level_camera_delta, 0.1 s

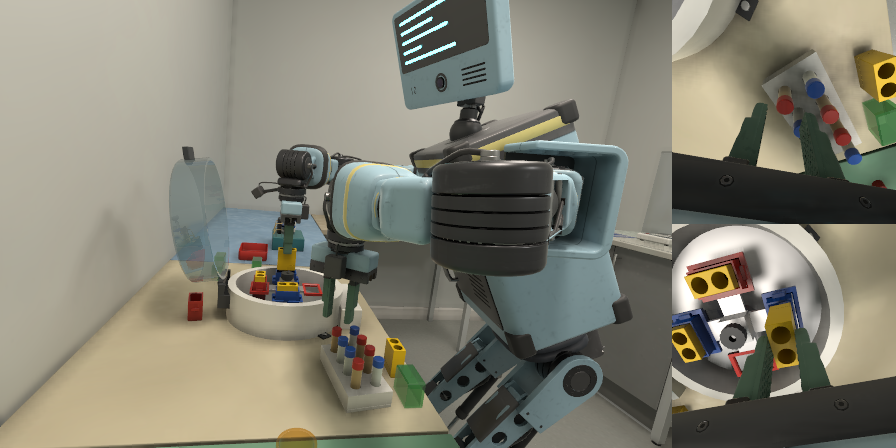R -101 219 857, 0 100 0, -17 0 99, 22. L 32 263 595, 0 100 0, 89 0 -45, 32. Base. Camera 366, 2 17 99, 99 -10 0

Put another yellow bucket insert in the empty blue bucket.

R500512500499500499491 L500500500 B500500500
